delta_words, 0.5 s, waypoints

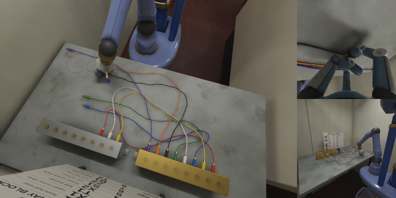R -243 671 411, -36 93 11, -88 -37 29, 29, tips 0 28 101, 17 10 132, -17 10 133. Base. Camera 676, 2 94 35, 100 -2 0

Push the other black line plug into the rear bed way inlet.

R down 8 tipaway 0 close 1t500499498i500500500m500500500 B500500500
